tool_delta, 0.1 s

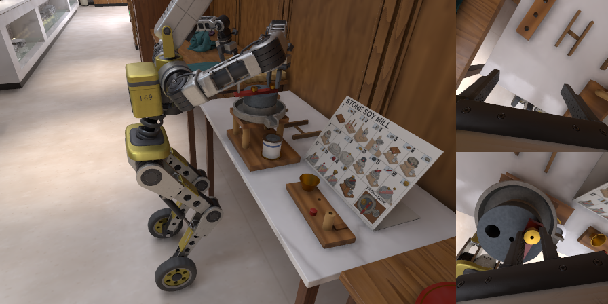R 185 414 1152, 0 100 0, 84 0 -54, 26. L 16 445 1527, 20 97 16, 62 0 -79, 110. Base. Camera 697, 0 54 84, 100 -1 0

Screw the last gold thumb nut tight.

R500500500499500556474 L500500500 B500500500
